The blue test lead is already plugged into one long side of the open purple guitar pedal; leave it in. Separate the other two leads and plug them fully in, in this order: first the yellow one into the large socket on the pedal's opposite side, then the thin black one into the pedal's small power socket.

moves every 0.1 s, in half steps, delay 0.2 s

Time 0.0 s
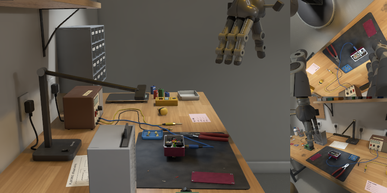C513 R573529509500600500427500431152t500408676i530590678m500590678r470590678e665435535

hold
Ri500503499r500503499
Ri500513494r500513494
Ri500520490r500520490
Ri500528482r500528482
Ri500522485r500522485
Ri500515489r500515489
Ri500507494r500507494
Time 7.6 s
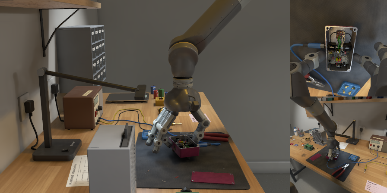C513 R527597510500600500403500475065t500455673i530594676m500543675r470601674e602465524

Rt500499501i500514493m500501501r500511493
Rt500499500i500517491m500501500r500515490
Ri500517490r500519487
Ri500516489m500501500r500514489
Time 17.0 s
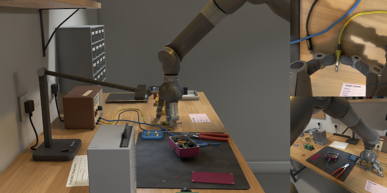C513 R523606585500600501486499599007t500482658i530610668m500513659r470611668e591477544

R500476500i500493504r500495503
R500480500
Ri500497502r500497502
Rr500498501
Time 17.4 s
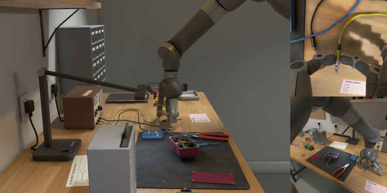C513 R523602585500600500485500599007t500482658i530602673m500513659r470605672e593475545

hold
hold
R502492497500502500500t500508496i500503498m500489495r500501499
R501482491500504500500t500513492m500480488r500501499
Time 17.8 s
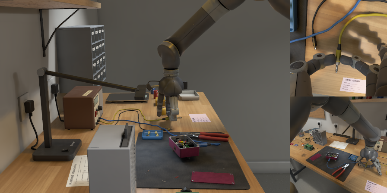C513 R523601585500600500486500599007t500482658i530600674m500513659r470603673e593475545

R504468479500508500500t500517490i500500499m500475484r500498501
R508458465503510499500i500496502r500495502
R512452446504512500500t500517490i500494503m500475484r500494503
R519454432506510501500i500495503r500494503
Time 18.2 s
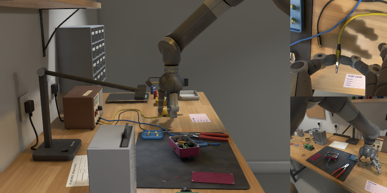C513 R524595581500600500491500600004t500484657i530601673m500511659r470602673e596471541

R527466418509506501500i500496502r500496502
R533480410513502501500
R531492401516498501500
R527496396516496501500
